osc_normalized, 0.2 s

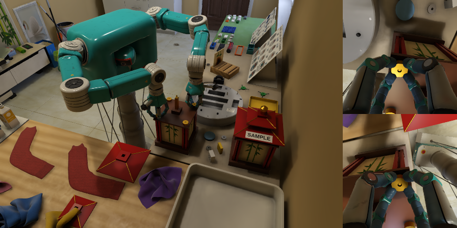R 429 -157 195, 0 0 -100, -79 61 0, 18, tips 0 -16 123, 16 0 123, 0 16 123, -16 0 122. L 515 6 196, 1 0 -100, 95 -31 1, 19, tips 0 15 122, 16 0 123, 0 -16 123, -16 0 122. Base. Camera 967 -697 872, -49 57 -66, 78 63 -2

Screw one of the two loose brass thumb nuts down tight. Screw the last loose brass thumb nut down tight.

[0.000, 0.000, 0.000, 0.009, -0.007, -0.693, 0.94, 0.000, 0.008, -0.006, -0.010, 0.000, -0.008, 0.000, -0.009, -0.005, 0.008, 0.000, -0.004, -0.003, 0.001, 0.000, 0.006, 0.010, -0.687, 0.94, 0.000, -0.010, -0.012, -0.016, 0.000, -0.020, 0.000, 0.016, -0.016, 0.019, 0.000, -0.012, 0.000, 0.000, 0.000]
